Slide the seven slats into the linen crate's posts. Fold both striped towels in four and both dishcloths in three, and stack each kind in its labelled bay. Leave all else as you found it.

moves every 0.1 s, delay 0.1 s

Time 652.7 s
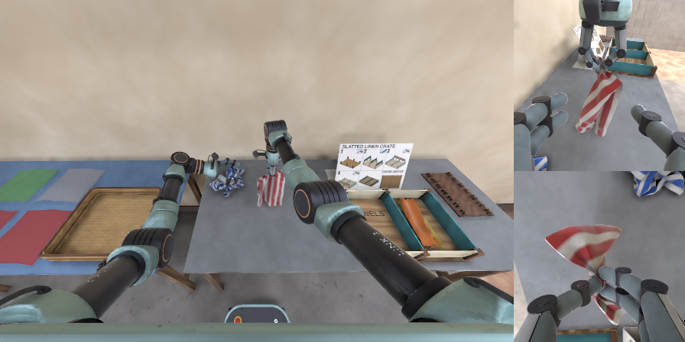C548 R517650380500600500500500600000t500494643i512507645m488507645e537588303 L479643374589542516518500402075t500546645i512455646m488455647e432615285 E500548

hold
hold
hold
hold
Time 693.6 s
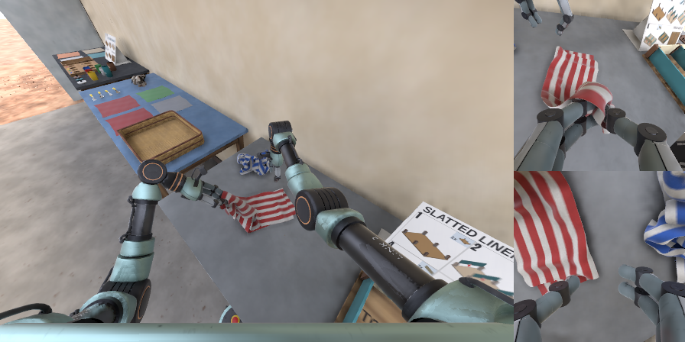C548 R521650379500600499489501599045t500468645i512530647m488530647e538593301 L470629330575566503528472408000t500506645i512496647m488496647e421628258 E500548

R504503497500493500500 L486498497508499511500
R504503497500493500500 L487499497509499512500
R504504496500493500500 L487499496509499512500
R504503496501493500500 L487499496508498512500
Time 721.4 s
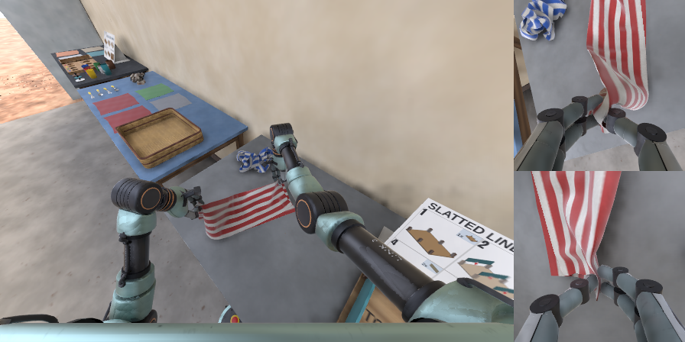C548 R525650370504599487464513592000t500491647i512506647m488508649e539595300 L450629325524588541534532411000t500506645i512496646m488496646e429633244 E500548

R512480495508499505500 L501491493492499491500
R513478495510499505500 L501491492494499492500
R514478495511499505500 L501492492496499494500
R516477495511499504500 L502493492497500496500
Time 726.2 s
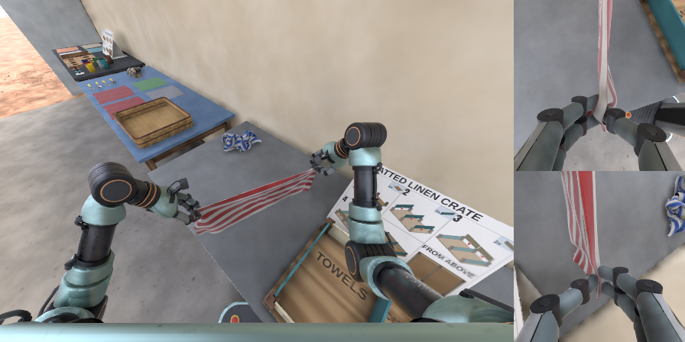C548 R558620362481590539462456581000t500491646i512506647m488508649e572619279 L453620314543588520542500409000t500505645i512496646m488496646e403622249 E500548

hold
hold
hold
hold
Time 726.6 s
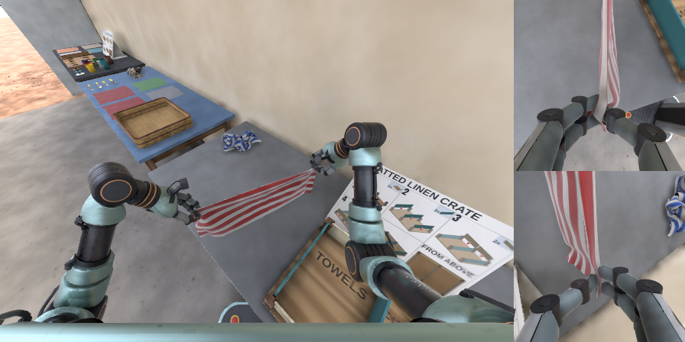C548 R558620362481590540462456581000t500491646i512506647m488508649e572619279 L453620314542588520542500409000t500505645i512496646m488496646e403622250 E500548

R500499499500500500500
R500500500 L500500500
R499502502499500499500 L499502501500500500500
R499505504497500498500 L497505503
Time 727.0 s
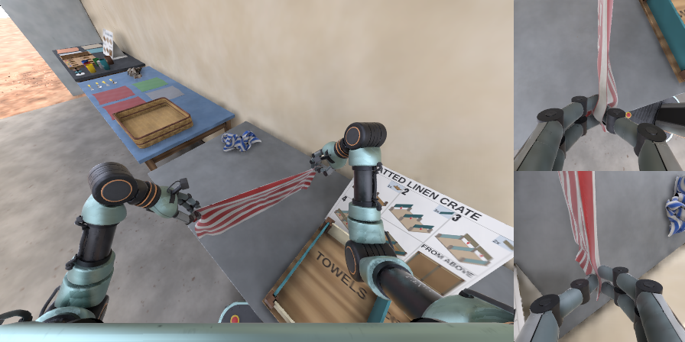C548 R558620362481590539462456581000t500491646i512506647m488508649e572619279 L453620314543588520542500409000t500505645i512496646m488496646e403623250 E500548

R498508506495500497500 L496508504499500501500
R496510509493500496500 L495510507499500502500
R495512511492500496500 L495511509499500502500
R495513512491501495500 L494512509499500502500
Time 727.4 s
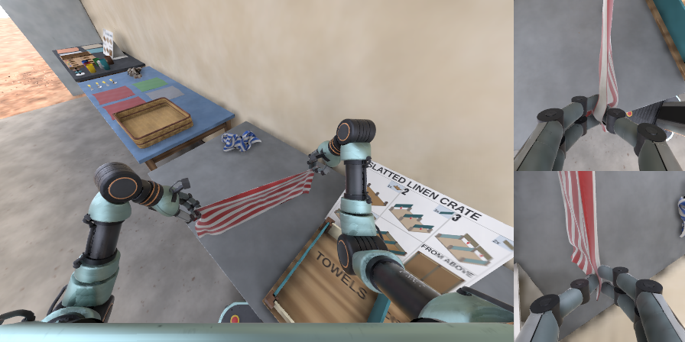C548 R556624365484594531460465585000t500491646i512506647m488508649e567618283 L452624317541589519542500409000t500505645i512496646m488496646e405624250 E500548

R495513511491501495500 L494513509
R495512511491500495500 L494513509500500502500
R495511511491500495500 L494512509
R496511511491500495500 L494512510500500502500
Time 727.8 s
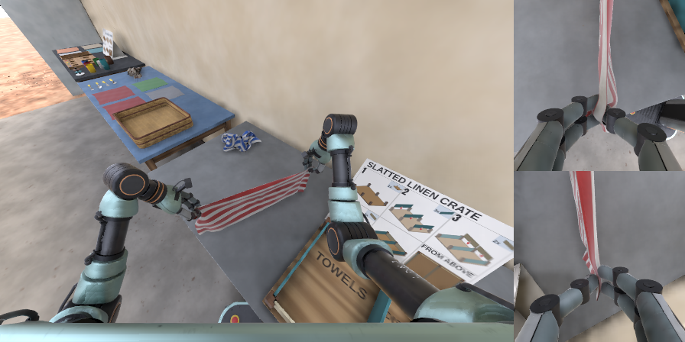C548 R554630370490598519459479589000t500491646i512506647m488508649e561613289 L450630321539590518542500409000t500505645i512496647m488496646e409625250 E500548

R495511511491500495500 L494512510
R496511510491500495500 L495511508500500501500
R496509509492500496500 L495509507
R498506506495500497500 L496506505500500501500
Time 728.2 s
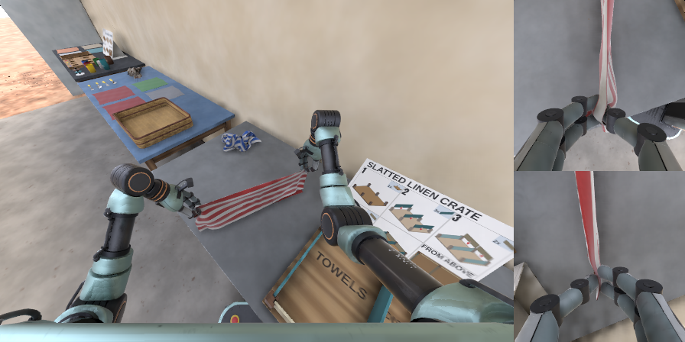C548 R552635374497600505458494590000t500491646i512506647m488508649e556605296 L448635325538591517542500409000t500505645i512496647m488496646e411626251 E500548

R499504504497500497500 L497504503
R500502501498500498500 L498503501
R500500500
L499500499
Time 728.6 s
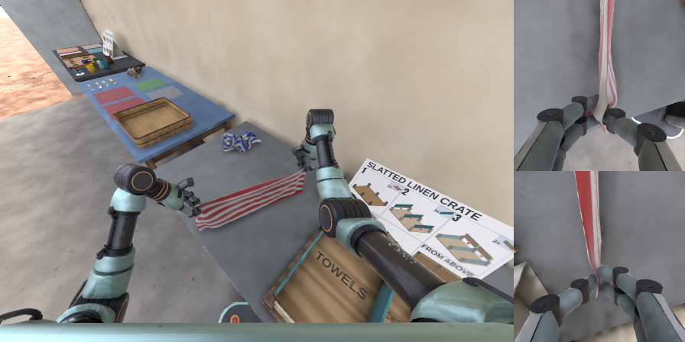C548 R551636376499600500458500591000t500491646i512506647m488508649e555601299 L447636327537591517542500409000t500505645i512496647m488496646e412626252 E500548

hold
hold
hold
hold
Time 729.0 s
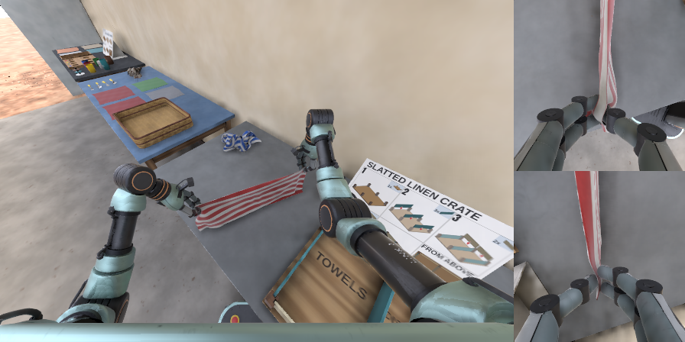C548 R551636376499600500458499591000t500491646i512506647m488508649e555601299 L447636327537591517542500409000t500505645i512496647m488496646e412626252 E500548

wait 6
B506503500
B518509499
B532516499
B541520499
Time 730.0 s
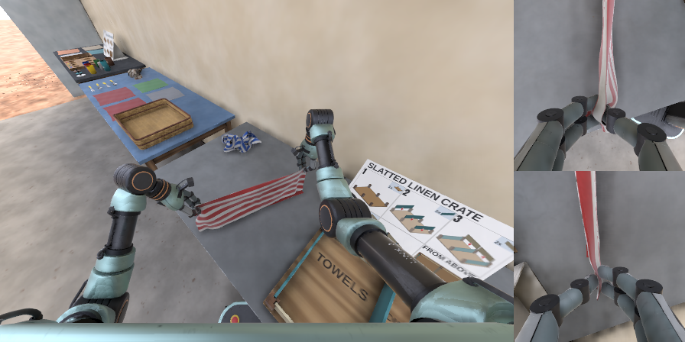C548 R551636376499600501458499591000t500491646i512506647m488508649e554601301 L447636328537591518542500409000t500505645i512496647m488496646e411627253 E500548

B541519499
B532515499
B518509499
hold
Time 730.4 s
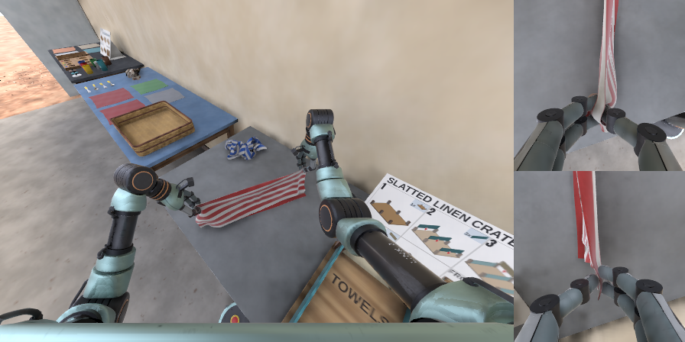C548 R552637375500600500458500591000t500491646i512506647m488508649e556601298 L447637326538591517542499409000t500505645i512496647m488496646e413626250 E500548

hold
hold
hold
hold
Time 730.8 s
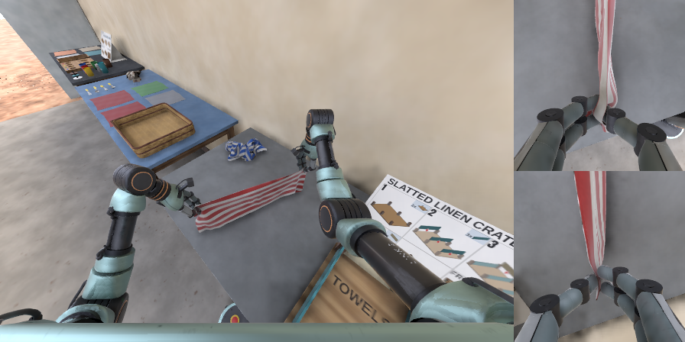C548 R551636376499600501458499591000t500491646i512506647m488508649e554601300 L447636327537591518542500409000t500505645i512496647m488496646e411627252 E500548

hold
R501498499
hold
hold
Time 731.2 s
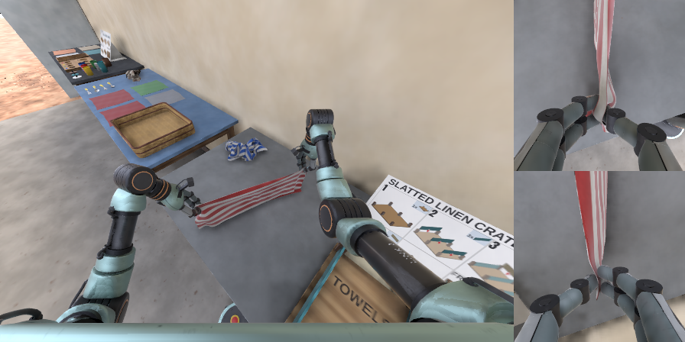C548 R551636376499600500458499591000t500491646i512506647m488508649e555601299 L447636327537591517542500409000t500505645i512496647m488496646e412626252 E500548

hold
R500499499500500500500 L500499499
hold
hold
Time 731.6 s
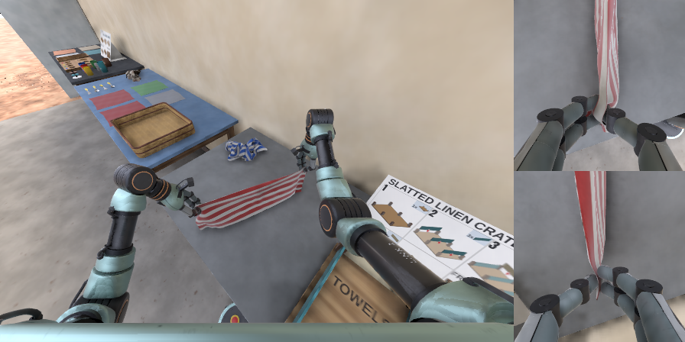C548 R551636376499600500458499591000t500491646i512506647m488508649e555601299 L447636327537591517542500409000t500505645i512496647m488496646e412627252 E500548

hold
L499500499
hold
hold
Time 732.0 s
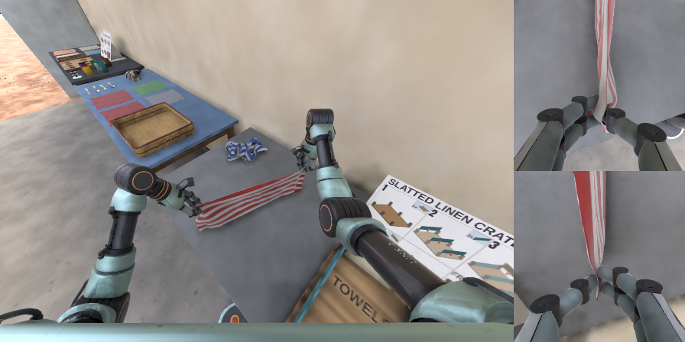C548 R551636376499600500458499591000t500491646i512506647m488508649e555601299 L447636327537591517542500409000t500505645i512496647m488496646e412627252 E500548

hold
hold
hold
hold
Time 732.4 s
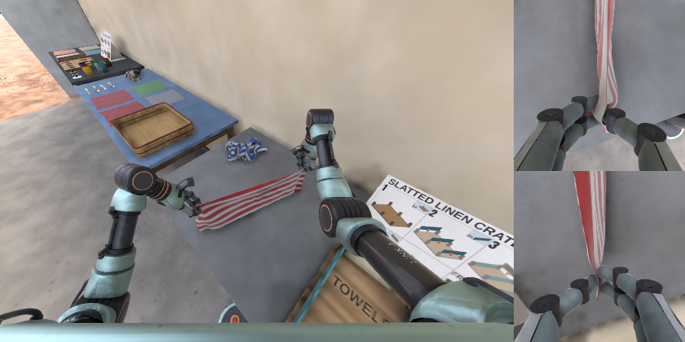C548 R551636376499600500458499591000t500491646i512506647m488508649e555601299 L447636327537591517542500409000t500505645i512496647m488496646e412627252 E500548

hold
hold
hold
hold
